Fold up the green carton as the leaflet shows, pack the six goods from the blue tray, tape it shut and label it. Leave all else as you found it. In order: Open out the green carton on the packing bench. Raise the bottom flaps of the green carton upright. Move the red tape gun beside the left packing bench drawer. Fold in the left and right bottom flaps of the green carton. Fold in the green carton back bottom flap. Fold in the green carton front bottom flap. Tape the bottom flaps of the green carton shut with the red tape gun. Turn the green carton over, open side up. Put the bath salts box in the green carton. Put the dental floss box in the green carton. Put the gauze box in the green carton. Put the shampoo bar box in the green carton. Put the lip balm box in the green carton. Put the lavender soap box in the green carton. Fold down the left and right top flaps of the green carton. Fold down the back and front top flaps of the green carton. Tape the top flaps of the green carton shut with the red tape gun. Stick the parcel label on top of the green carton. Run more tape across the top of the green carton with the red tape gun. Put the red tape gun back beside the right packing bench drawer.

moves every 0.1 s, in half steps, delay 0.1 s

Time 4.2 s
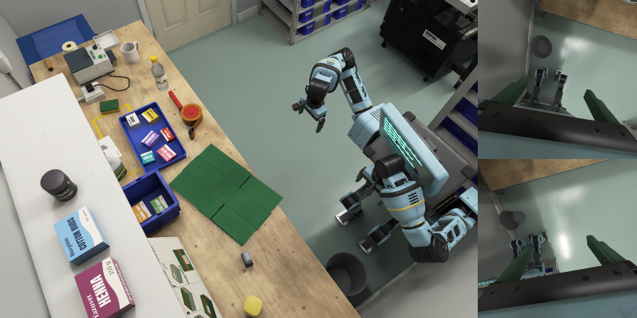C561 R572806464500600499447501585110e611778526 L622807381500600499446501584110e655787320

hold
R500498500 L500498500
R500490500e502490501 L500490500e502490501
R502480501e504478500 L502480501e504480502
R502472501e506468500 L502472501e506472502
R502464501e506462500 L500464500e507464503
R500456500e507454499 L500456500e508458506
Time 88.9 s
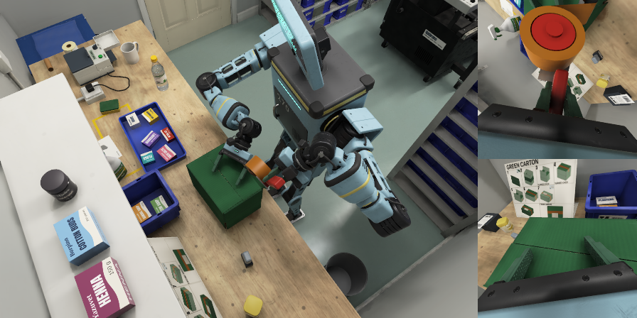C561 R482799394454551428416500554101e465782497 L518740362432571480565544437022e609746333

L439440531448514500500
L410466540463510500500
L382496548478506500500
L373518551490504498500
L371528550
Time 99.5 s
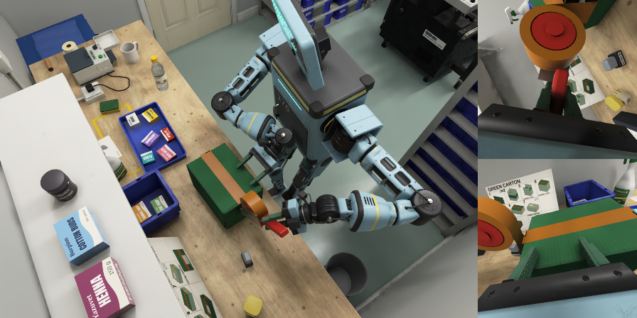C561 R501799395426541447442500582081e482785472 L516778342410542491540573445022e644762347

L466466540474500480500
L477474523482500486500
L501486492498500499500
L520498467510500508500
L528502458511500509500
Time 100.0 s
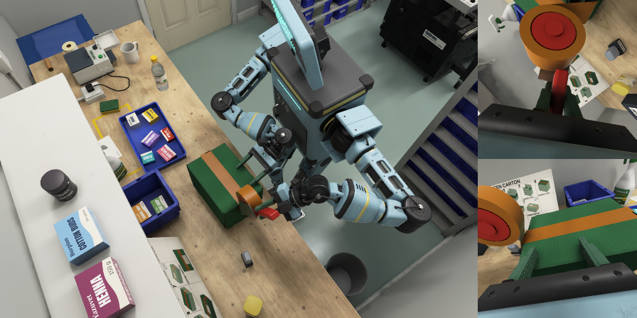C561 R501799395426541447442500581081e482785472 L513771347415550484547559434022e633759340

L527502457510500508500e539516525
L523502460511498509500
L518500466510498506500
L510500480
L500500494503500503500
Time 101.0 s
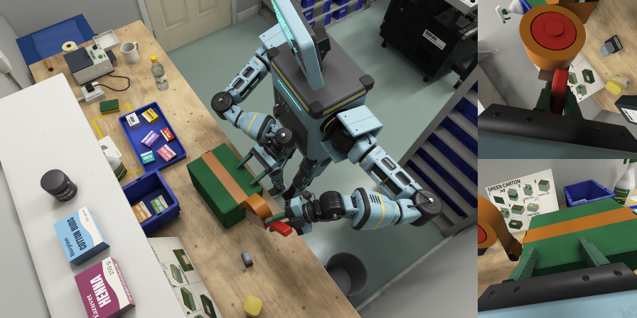C561 R501799395426541447442500582081e482785472 L520772337412546487543567440022e644762346

R496476500e495482496 L540396504521500513500
R498446499e497466492 L554380505530498517500
R502436501e499458491 L559396505540494514500
R502456501e498466495 L548458500550490506500
R500480500e497476497 L532524496557488498500
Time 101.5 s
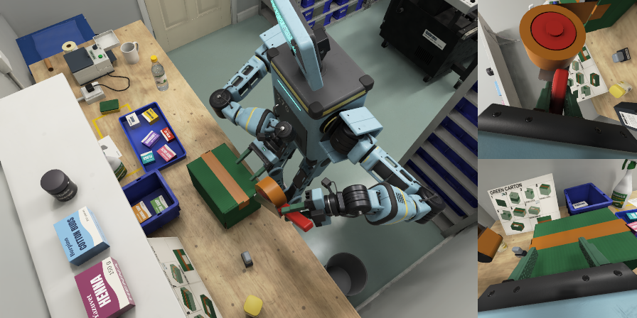C561 R501788395427545448442500581081e481779471 L532747338408539496537584460022e649765350

L521566491562486491500e523516523
R498500499 L519578495561486489500e519512521
L519580497559486488500
L521576496559484488500
L520576493558480485500
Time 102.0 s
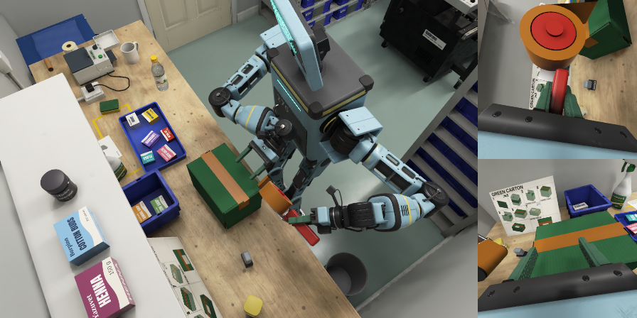C561 R501786395427545448442500581081e480776470 L538766337412546508547587515022e655768356

L518568492556476484500
L520562493554472484500
L520558493551470482500
L520560493550468480500e506488507
L520562493548468479500
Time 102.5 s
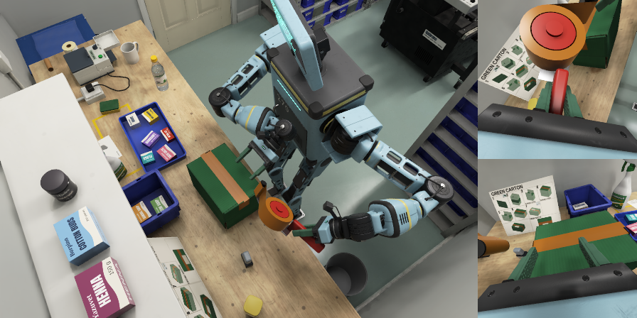C561 R501786395427545448442500581081e480776470 L544784335418556511548558566022e659765360

L521568491544466477500
L522572490540462476500
L523578492537460474500
L522582494535462473500e489478489
L519592495530466476500e484488482
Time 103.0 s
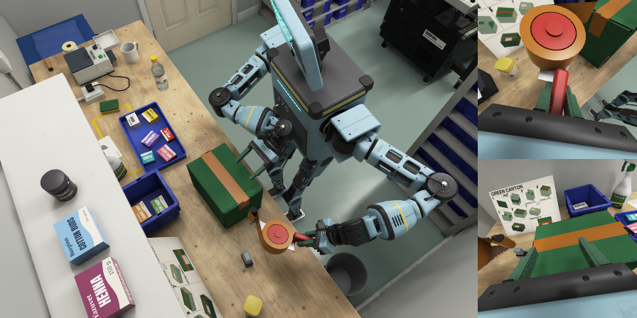C561 R501787395427545448442500581081e480776470 L550804332430571507526516595022e659758360

L516602494523472481500e479494478
L510606498515484491500e474500474
L504608500e472508473
L502602501e470512472
L502598501e467516471
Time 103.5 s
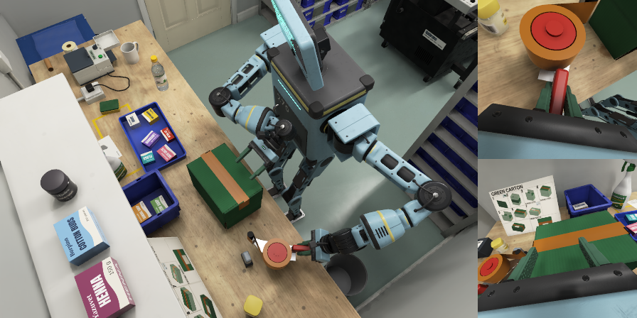C561 R501787395428545448442500581081e481776470 L553833331439579507510499599022e653756354

L500570500499500502500e472514478
L502544501e482510486
L502518501e492506494
L499504502497500501530e498502499
L499504502
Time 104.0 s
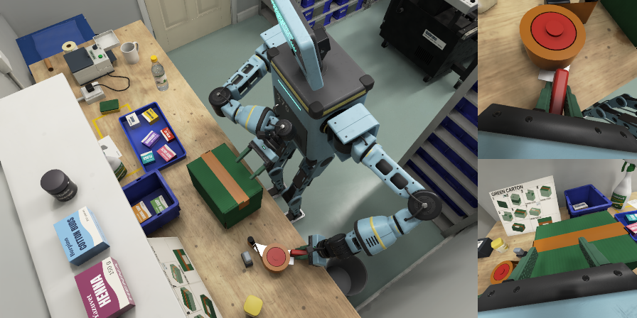C561 R501786395427545448442500581081e481776470 L553847331439579507510500599023e647759348

hold
hold
hold
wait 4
R502500501 L504500502
R502498501e500490500
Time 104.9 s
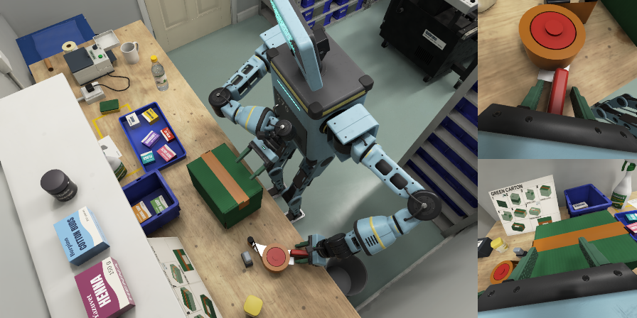C561 R501787395428545448442500581081e480776470 L552847331439579506510500599052e646759348

hold
hold
hold
L499454502
R497500503501496503504 L497408503500502500506
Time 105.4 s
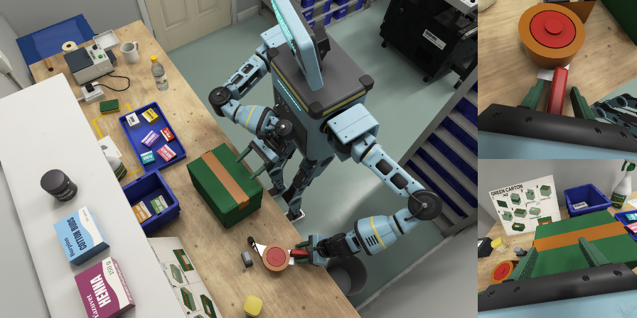C561 R501787395428545448442500581081e480775470 L553847332439579506510500599052e647759348

R484498513504484506500 L485392511496510505500
R468500524507470509500 L467394521492520510509e519500517
R455500531510456513500 L453402530490528513500e507510505
R447500539513448516500 L443410537489532515508e492512492
R446502542514444519500 L441416538489534517500e483512484
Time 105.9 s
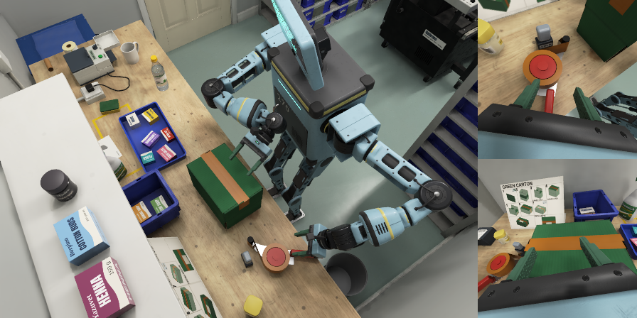C561 R495786399437543436426492567085e470773483 L547820335435575511523506597066e653757354

R447500543514442519504 L441416538489534517509e476510479
R449500544514442519500 L443416539489532517500e471508475
R447504543513444516504 L442420541489534517505e467508471
R446502547513442516500 L441428538486534518500
R445510549513444516500 L442450536487532516500
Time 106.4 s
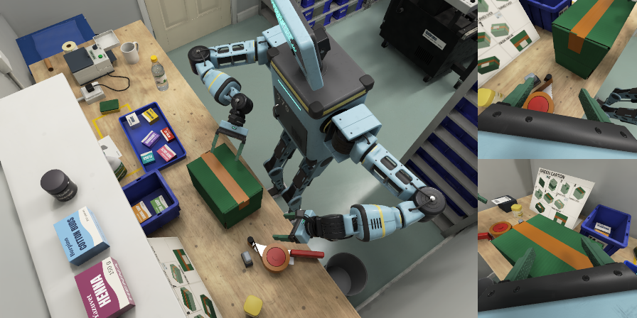C561 R480786411469544416406470518090e456765524 L531797346429566524550522584088e646760348

R455504540508458512500 L454470528492524514500
R469502528505472509500e510446550 L468490519496516509500
R478506521506476507500e510440528 L476500516495514507500
R476506520506476507500e513430521 L476498516495514507505
R473504523506478507500 L476496516495512507500
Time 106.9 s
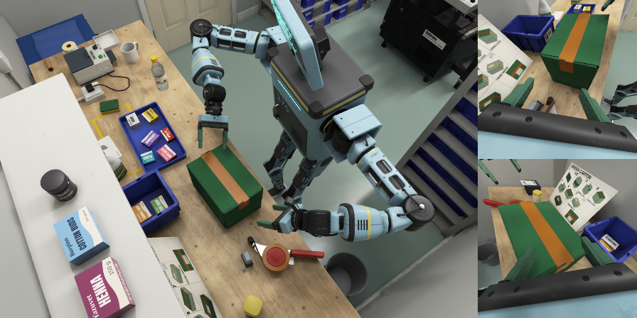C561 R469789422496549413410460481090e458750545 L519790354429561535564535569088e636760341

R473506523506482507500 L477500514495510507497
R479506519504484506500 L479504513498510506500
R482504516504484506500 L483506510498508506500
R482504516505484504500 L482506512496508505500
R484506517505484504500 L482504512496510505500
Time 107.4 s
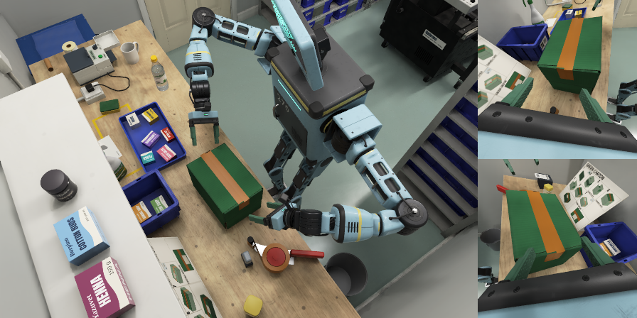C561 R462790427508553415418455465090e461742549 L513790357429558540568541561090e630760338

R482506518502484505500 L482504512497510503500
R482506518502482505500 L483506510497508503500
R486528514502484505500e496554505 L482528512498508506500
R491566505503488503500 L482566516498506504500
R497596497501492503500 L482594516499504502500
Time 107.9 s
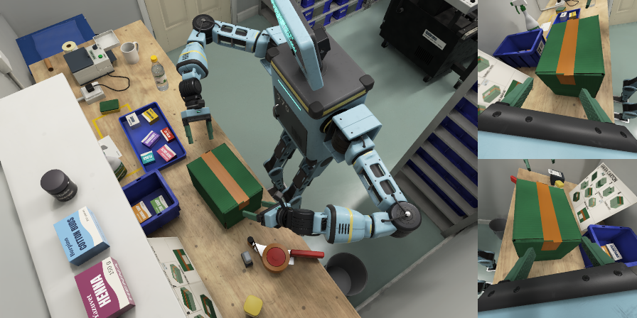C561 R458793432518556419426453452090e460755553 L508793361431557544571546553090e624760336

R505600489 L486600514
R506580490500500500500 L494580510
R504538495 L500538504
hold
L500500500498500499500
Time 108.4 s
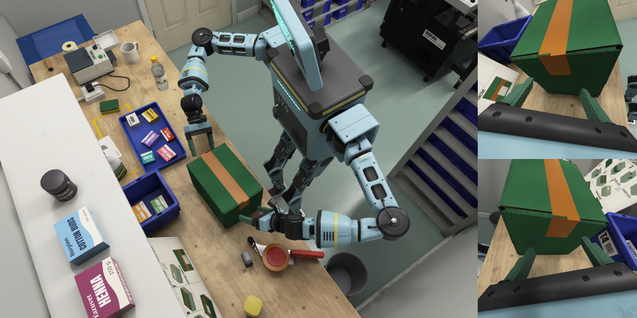C561 R458814430520557420428453449090e459767550 L505814364431556545572547552090e619764334

hold
hold
R503500488e496492488 L490500520500498500500
R505500478500498500500e494492478 L481500535
R507500477 L480500533
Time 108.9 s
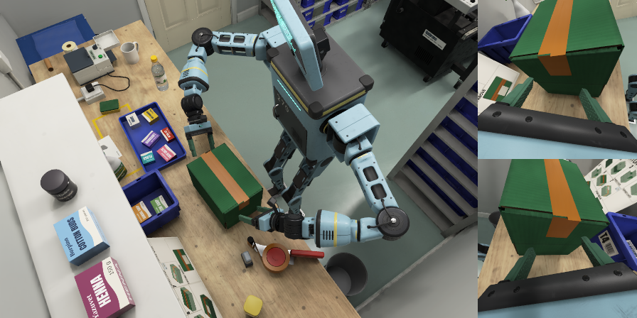C561 R459814430520557420428453449090e459767549 L505814366431557544572547552090e618764334

R510502482 L486500522
R508500490 L493500512
hold
R508500497
hold
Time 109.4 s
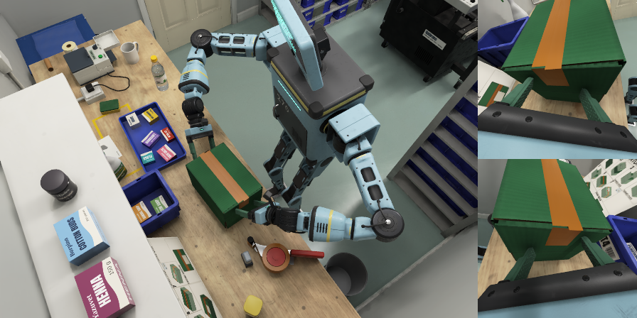C561 R460814426520557420428453449090e458766545 L502814371431558544572547551090e614764333

hold
R510500491 L491500505
R514494488 L489492511502498501500
R513458490505496493500 L486458512508498497500
R509422493509494484500 L483420515515498491500
R507418494515492469500e495472476 L482414516528498479500e470478494
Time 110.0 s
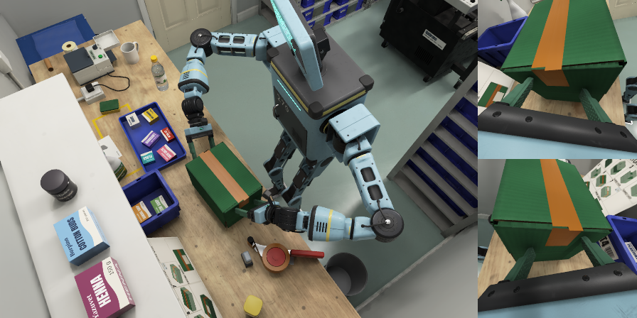C561 R459810426520558421427455449090e458764545 L502811371433559545573544552090e614764333

R507438494519492454500e492484462 L482432518540498471500
R505458493518492447500 L478454517547498470500
R505476493512492444500 L478474517553498472500
R505490493510494444500 L478486517554496475500
R507498494510496444500e501560457 L480496518553492477500
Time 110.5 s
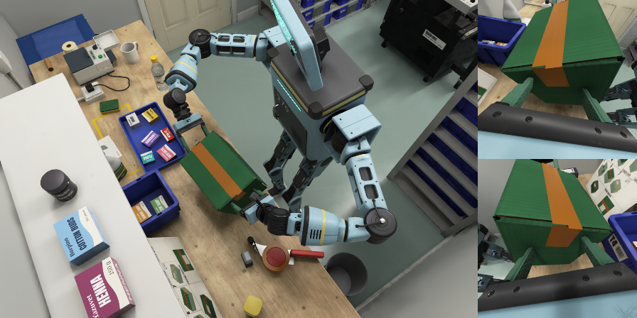C561 R456795427546556431419495442090e457761538 L499796373450556566581504558091e604761331

R506504496510498444500e505576461 L479504519551488476500
R506512496511500442500e509580463 L477512519550486473500
R506520496510502444500e513582464 L478520517551484471500e478542502
R507524494512504444500e520580467 L478524517548482472500e487558505
R507530494514506445500e523578471 L480534516546480472500e492562508
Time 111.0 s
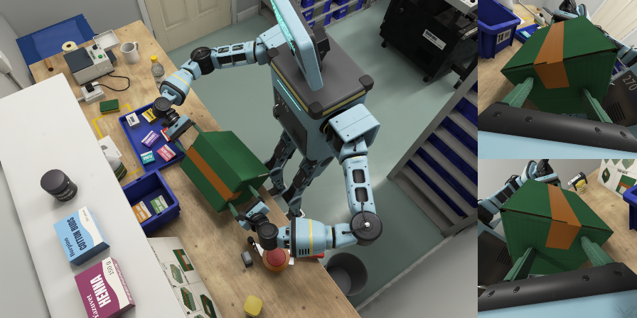C561 R453798428567533434426543447090e458779530 L496798376457532584573457553091e597767331

R506534496513508447500e525572476 L480540516547478470500e497562512
R506536496515510448500e528566484 L480544518544476468500e505568515
R505530498515512448500e528560490 L480538518542476468500e511568520
R506528496517512449500e526552496 L482534516541476465500e518564520
R506520496519512449500e524546504 L482528516539474464500e521556522
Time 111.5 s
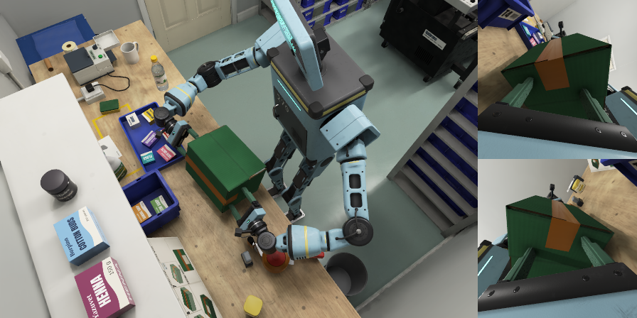C561 R451808430568511427451580466090e464797527 L493807379449508586548420536091e597785335

R505508498520514452500e523540512 L482520516537474463500e525544519
R503500499520516452500 L484514517536474461500e525532517
R501492498522518453500e520526526 L486506518534474460500e526518511
R501490498524518454500e516522530 L486504518530474458500e526508506
R502492496527520457500 L487506516529474456500e522504505
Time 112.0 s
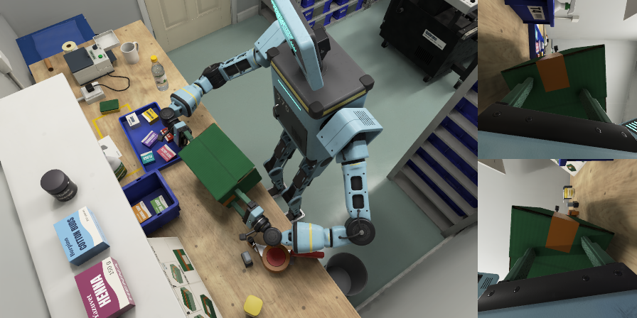C561 R448812432556502417486599493091e470805534 L491811381433497574514401508091e604796340

R502492496528520458500 L487506516527474455500e519498501
R504496495528520458500 L489510517526476454500e512488496
R505504493532520459500 L490518518526478452500e503476488
R506504492533520462500 L491518516524480454500e493458480
R508510490532520464500 L496524516519482454500e483442473
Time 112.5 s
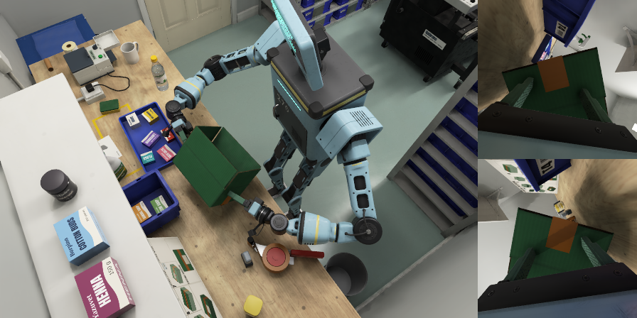C561 R445813434540513409524594523090e470802546 L488812382418507557476406477091e609795340

R509510489527516472500 L498522514514486460500e477436473
R511508485522512479500 L498520514511492468500e473440476
R511508485518510482500 L499520513510496472500e470444479
R512510486517508479500 L499522513510496472500e466444482
R512530486522508472500 L497542512516498466500
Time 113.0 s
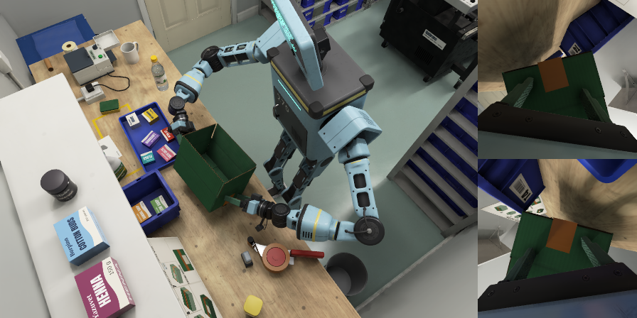C561 R444817435531530410547577542090e467794551 L488816383416526547453423458091e606782335

R511556483530506465500 L496566509524500458500
R510574482528504464500 L497584512525502461500
R509570484519504471500 L495578511520504472500
R510544487510504482500 L496552514513504484500
R510514487 L498520516505504493500
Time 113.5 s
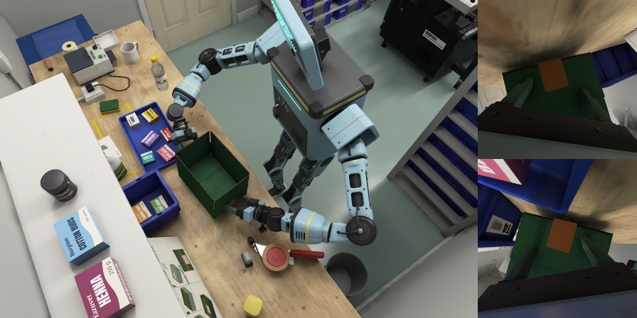C561 R445833435537544418565550557090e465793544 L488832382424542551435450443091e599781334

hold
L496502514
hold
hold
R508496486
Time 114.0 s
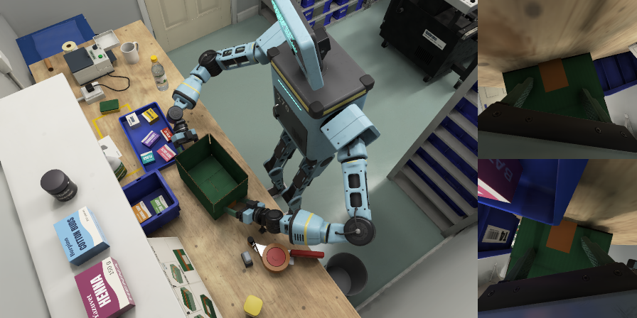C561 R445835435538545419567547558090e465794543 L488835382426543551433453442091e599782334

R508498486495502496500
R508506486497502492500 L496504516500506496500
R505516487496504490500 L496508514499506491500
R496502500496504490500 L506496500
R483476519496502494503 L522480483499504497484
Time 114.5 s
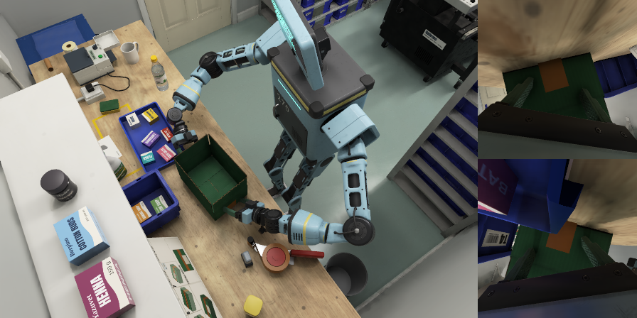C561 R445837435540543419569545557090e465795542 L489835382427545552431455443090e598781334

R470444535498498504500e490468528 L531444467494508504500
R468422545499492513493e484452532 L532416466486516507460
R473422545498484525500e486450524 L525412476474530515460
R477434540499474539493 L518418488460544524460
R476444536501470544500 L514426493454550528460
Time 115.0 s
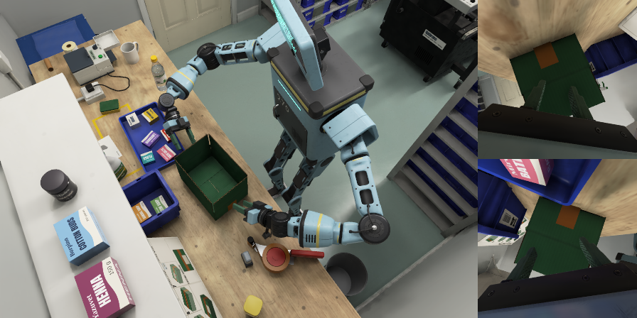C561 R438820445541547422557554562081e463787548 L496817376433548557428442463039e607773333

R478448536501468544500 L514432493453552530468
R478450536501466544500 L514434493453552530500
R478454536501466544500 L513438495451550529500
R478460536502466542500 L513444495451550529500
R478462538503466540500 L512446492454550528500e484480496
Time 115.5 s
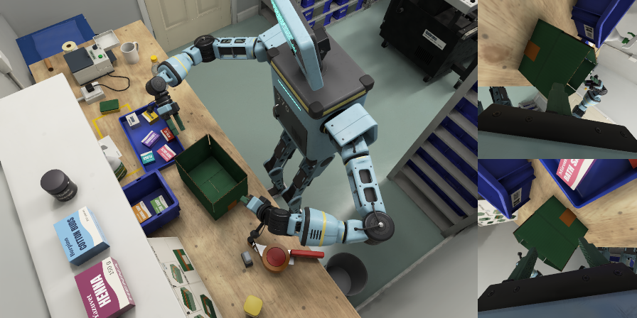C561 R431807455540565435509568573081e460776548 L500799374447559561446421529000e606768332

R476464538505466539500 L513450490452550528500
R476468538506464537500e494460493 L513454490450552527500
R476470538507464535500 L514456488451552525500
R475476539509464536500 L512460488451550525500
R475482539510462534500 L512466488451552523500
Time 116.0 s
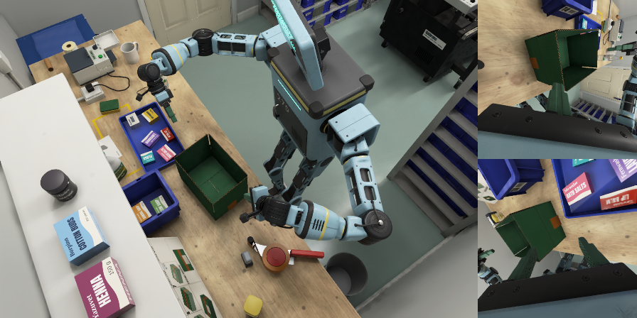C561 R425798465533581452461558571081e459766548 L503786370459574553492439579000e602763331

R473480539510462532500 L512466488450552520500
R473486539513464531500 L512472486448552520500
R474490541516462530500 L512476486447552517500
R473494543516462528500 L513480484448550515500
R472496542516462528500 L511482483446552514500
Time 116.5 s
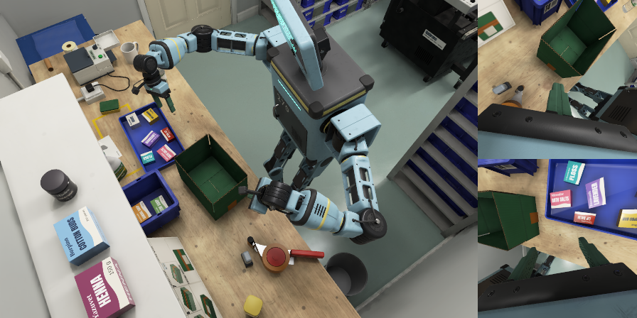C561 R417794477521594472423533554081e458760547 L506778366465588533544484589000e596760331

R471504544520462526500 L511486483444552509500e485480500
R471508544520462524500e501482503 L512490481443550507500e489480500
R468512545521464522500 L512496481444548505500e493486501
R468510545521464522500 L512498481445548503500
R479510530515476515500 L508498486463532500500
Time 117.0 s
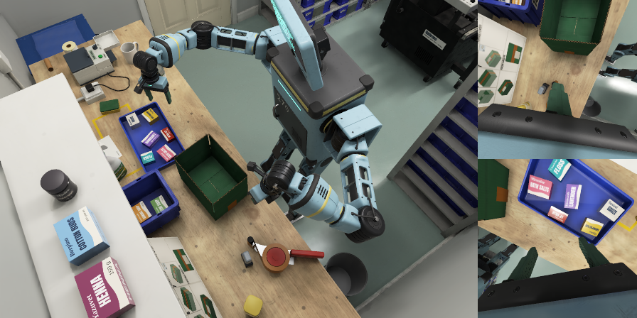C561 R409795489504600495404505526081e459755547 L510775361466594500579529554000e593755331

R493504512507490505500 L502500494485512500500
R500500500502498501500
R501500498
hold
B503496508
